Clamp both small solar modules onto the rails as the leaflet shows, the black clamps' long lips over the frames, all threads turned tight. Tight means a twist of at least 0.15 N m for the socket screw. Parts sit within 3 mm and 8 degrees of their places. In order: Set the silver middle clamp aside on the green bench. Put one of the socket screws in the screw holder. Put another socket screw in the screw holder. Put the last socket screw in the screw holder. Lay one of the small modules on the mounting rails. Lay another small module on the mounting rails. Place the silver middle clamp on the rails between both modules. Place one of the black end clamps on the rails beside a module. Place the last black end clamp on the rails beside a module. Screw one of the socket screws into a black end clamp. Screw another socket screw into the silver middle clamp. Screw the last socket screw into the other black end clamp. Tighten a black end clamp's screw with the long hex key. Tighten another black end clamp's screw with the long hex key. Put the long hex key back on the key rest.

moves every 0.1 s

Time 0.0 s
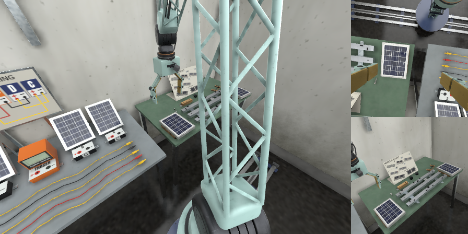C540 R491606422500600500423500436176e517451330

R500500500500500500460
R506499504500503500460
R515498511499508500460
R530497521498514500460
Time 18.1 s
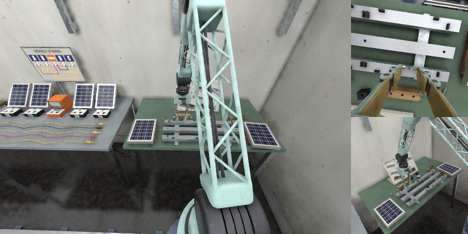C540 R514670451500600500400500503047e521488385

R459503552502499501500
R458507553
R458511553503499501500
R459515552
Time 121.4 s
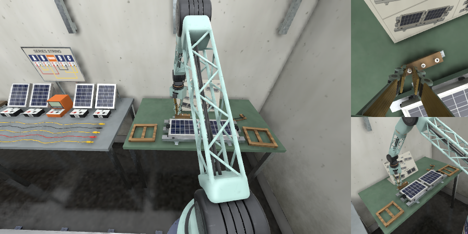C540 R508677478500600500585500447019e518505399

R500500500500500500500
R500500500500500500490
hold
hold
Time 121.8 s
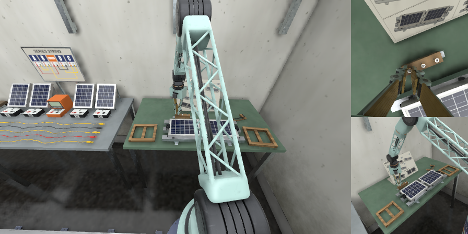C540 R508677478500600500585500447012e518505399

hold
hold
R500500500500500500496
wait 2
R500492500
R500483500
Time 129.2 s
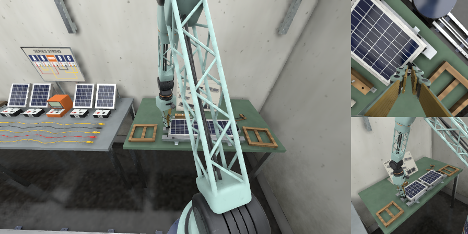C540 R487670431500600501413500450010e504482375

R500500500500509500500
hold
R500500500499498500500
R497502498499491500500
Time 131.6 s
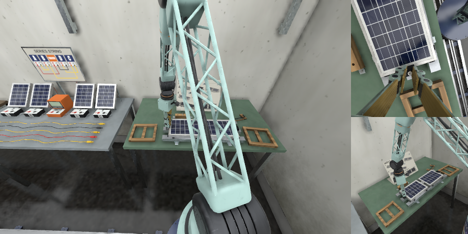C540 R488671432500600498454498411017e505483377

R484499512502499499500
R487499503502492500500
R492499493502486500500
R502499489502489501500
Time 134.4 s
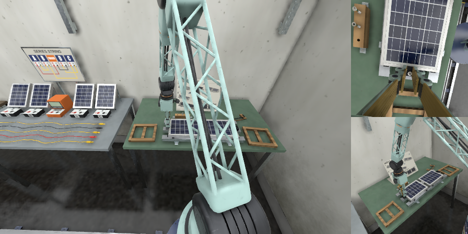C540 R488671432500600498497498400017e504484378

R481500505
R487499498
R495499492
R506499491
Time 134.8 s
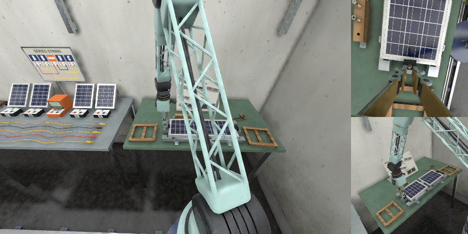C540 R484671431500600500497500400016e501483376

R514500494
R519500494
R519500495499501500500
R513500502
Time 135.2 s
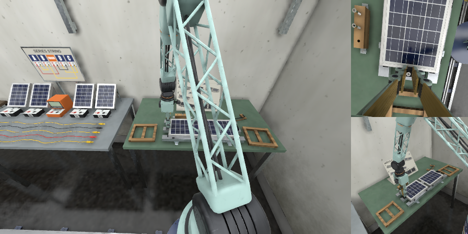C540 R490671431499600502497502400016e505482376

R505500509
R494501510
R486501507
R480501506
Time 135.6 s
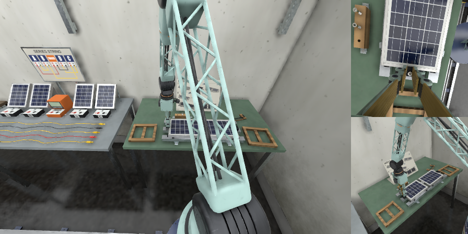C540 R488671432500600499497499400017e505484378

R479501505
R486501498
R494501492
R505501491
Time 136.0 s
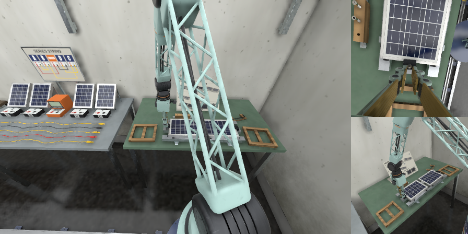C540 R484671431500600501497501400016e501483376

R512501495500500501485
R512501499
R507500502498504500500
R504499500498518499500
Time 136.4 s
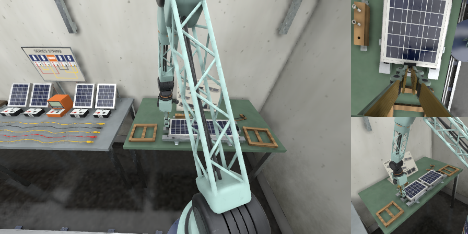C540 R487671431499600500493500400011e504483376

R503499500499533499500
R503499500500541499500
R502499499500543499500
R502499499500543499500
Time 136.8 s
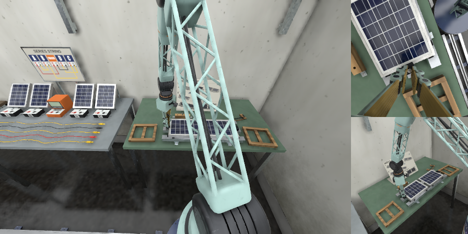C540 R487671431500600500439500421012e504483376

R501499500499542500500
R501500500499542501500
R500500500500542500500
R500500500501542499500
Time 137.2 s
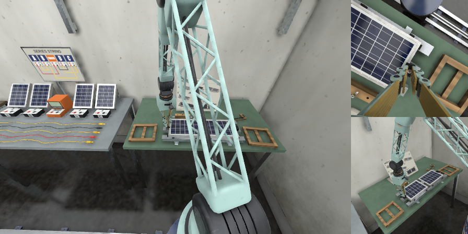C540 R487671431500600500404500471011e504483377

R500500501500542500500
R500500500499542502500
R500500500499542501500
R500500500500542498500
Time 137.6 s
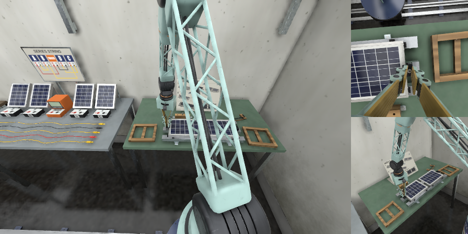C540 R487671431500600499405500532012e504483377

R500500500500542499500
R500500500501542501500
R500499500501542502500
R500499500499542500500
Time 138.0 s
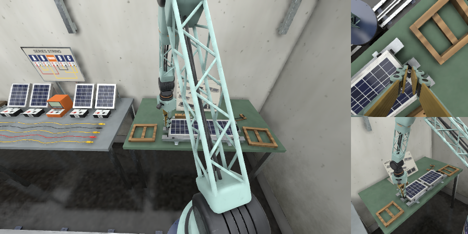C540 R487671431499600500441499581012e504483376

R499500500499542499500
R499500500500542500500
R500500500501542501500
R500500501500542501500
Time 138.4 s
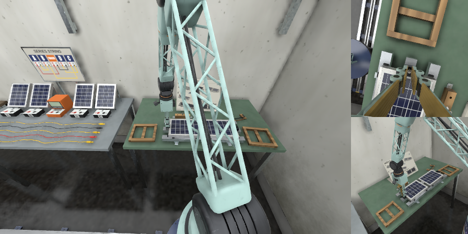C540 R487671431499600501499499600011e504483376

R500500501499542500500
R500500500499532500500
R500500500501517500500
hold
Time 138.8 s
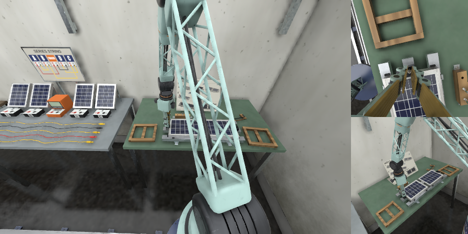C540 R487671431499600501536500593011e504483376

hold
hold
R500500500500500500513
hold
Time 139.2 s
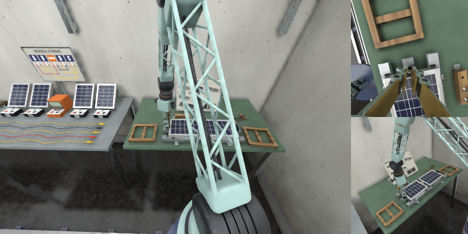C540 R487671431499600500536500593011e504483376

hold
hold
hold
hold
R501495501500498500500
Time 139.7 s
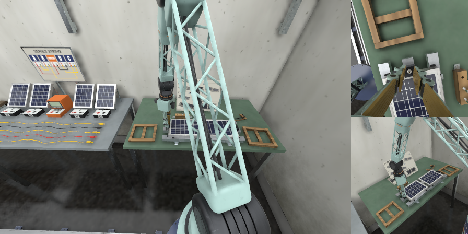C540 R487671431499600500536500593024e504483376

R501486501500495500500
R506481506500487500500
R513484514500477500500
R521491523500470500500
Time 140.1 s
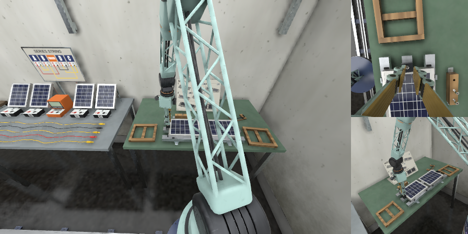C540 R490664434499600500517500598024e507480374

R526495528501467500500
R530498531501466500500
R532500533501467499500
R532502534501467499500
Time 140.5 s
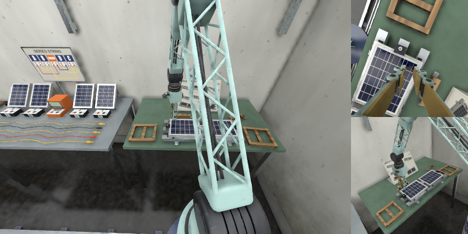C540 R502663447499600500469500595024e515483379

R532503535502466499500
R533504536502466499500
R533506534502467499500
R532507534502467499500
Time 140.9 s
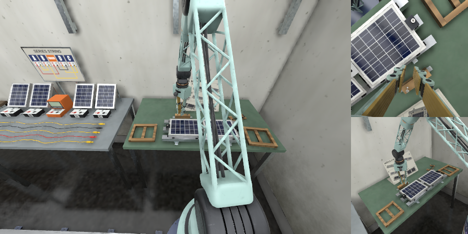C540 R516664462498600500427499569024e524489386

R530508532502467498500
R528509530502467498500
R525512526502467499500
R519512521501471499500
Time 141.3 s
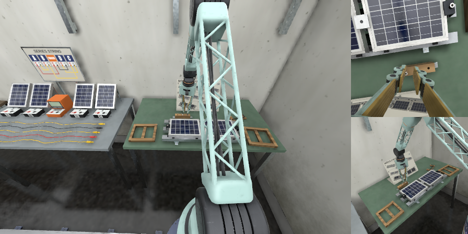C540 R528668474499600500403499526024e531497394

R511511512501478499500
R504507505501486499500
hold
R500501500
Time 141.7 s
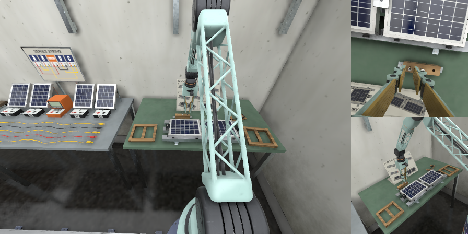C540 R531672478499600499400499503024e533501397

hold
hold
R499505500
R499509500500500499500
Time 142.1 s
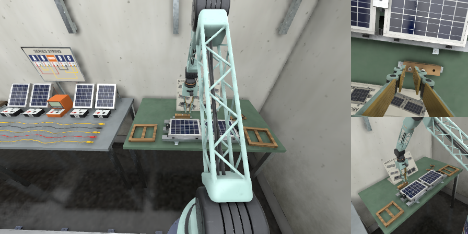C540 R531672478499600500400499504024e533501397

R499512500
R499510500
R500507500
R500505500
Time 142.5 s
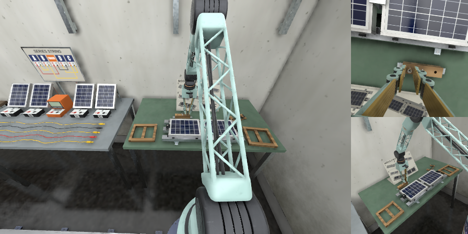C540 R531676478500600500400500504024e532504399

hold
hold
R500500500500500500484
hold
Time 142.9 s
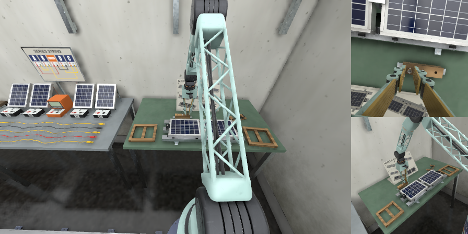C540 R531677478500600500400500504023e532504399

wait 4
R500500500500500500496
hold
hold
R500500500500500500510
R500500500500500500507
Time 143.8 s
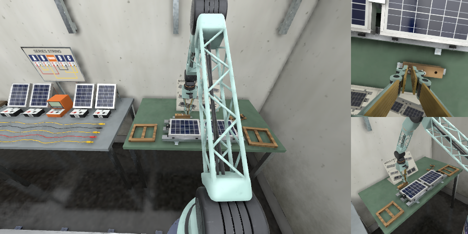C540 R531677478500600500400500504013e532504399

hold
hold
R500500500500496500500
R500500500500489500500
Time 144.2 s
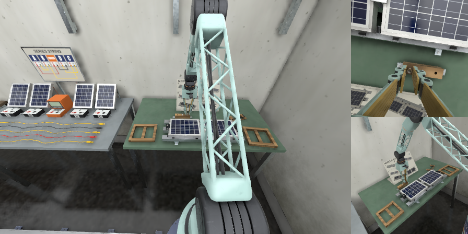C540 R531677478500600500400500499019e532504399

R500500500500480500500
R500500500500471500500
R500500500500470500500
R500500500500476500500
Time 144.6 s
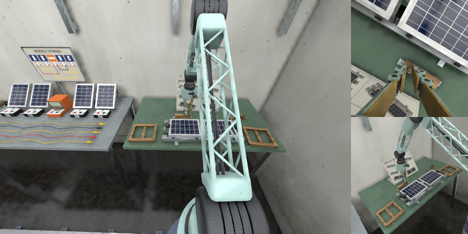C540 R531677478500600500408500461019e532504399

R500500500500485500500
hold
R500500500500499500500
hold
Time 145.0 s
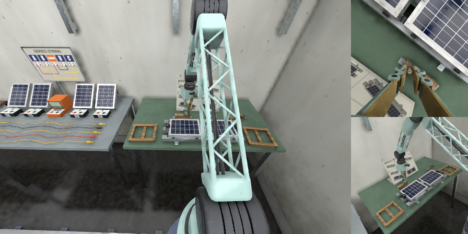C540 R531677478500600500412500453019e532504399

R500500500500500500490
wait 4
R500500500500500500496
hold
hold
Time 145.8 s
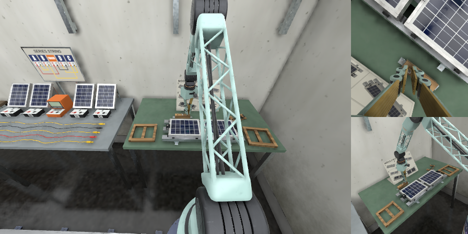C540 R531677478500600500412500453012e532504399

R500492500
R500483500
R500478499
R500480499500499500500
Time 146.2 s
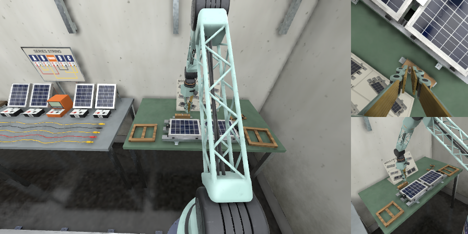C540 R531670477500600501412500453012e532500396

R502482494500493500500
R506482486501484500500
R514479471501474500500
R521478455500468500500
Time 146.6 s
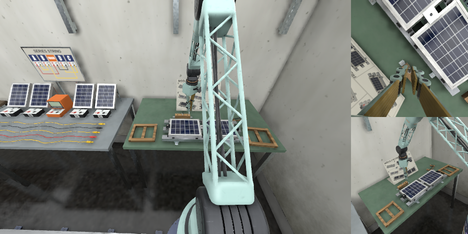C540 R535662469500600503429502429012e534492389

R525479447499466499500
R526482445498467499500
R526486444496467498500
R526489444496466499500
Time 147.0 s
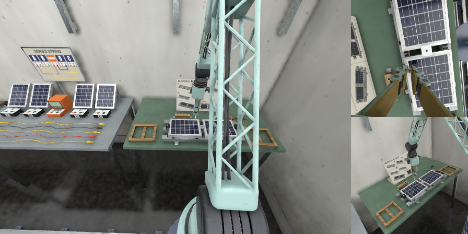C540 R545655445500600504472503404012e541477374

R524496448496465499500
R522503452496466499490
R514510470497476499500
R506514487497487499500
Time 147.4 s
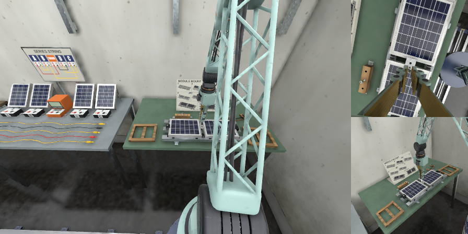C540 R553656429499600502513502401011e546471366

R501511498
hold
hold
R500500501501500500500
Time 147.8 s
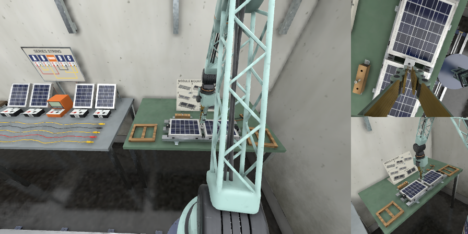C540 R553658429500600500515500401010e546473368

hold
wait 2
R501500500
R502501500500500499500
R504502501
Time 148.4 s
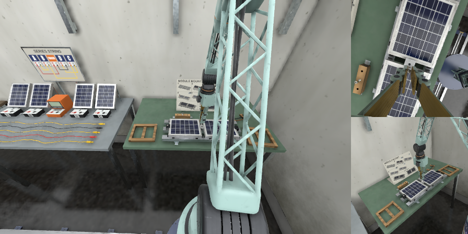C540 R553659429500600500515500401010e546473369

R504502502500500498500
R505502502
R504503501501500498500
R503505500
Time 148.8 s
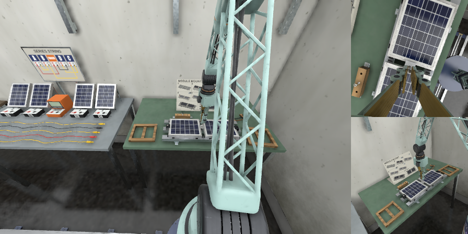C540 R555660430502600500515500401010e546474369

R500505500
R500506500
R500506500
R500506500
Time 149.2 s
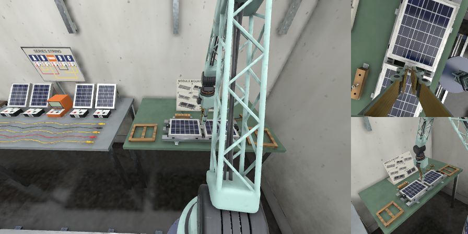C540 R555662430503600501515500401010e547475371

R500505499
R500505499
R500506499
R500506500
